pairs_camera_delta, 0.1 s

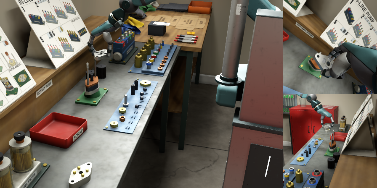R -165 -167 1434, -3 91 42, -95 -16 28, 48, tips 16 14 124, 21 77 125, 4 77 125. Base. Camera 1472, 3 -91 -42

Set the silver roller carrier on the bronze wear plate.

position x=-16 y=-8 z=+5 rotation rx=+0.5 ry=-0.4 rz=-0.3 grip=-15 thumb thumb_x=+1 thumb_y=+27 thumb_z=-6 index index_x=-1 index_y=-18 index_z=-4 middle middle_x=+0 middle_y=-10 middle_z=-3 | base forward=-1 left=+0 turn_left=+0.0
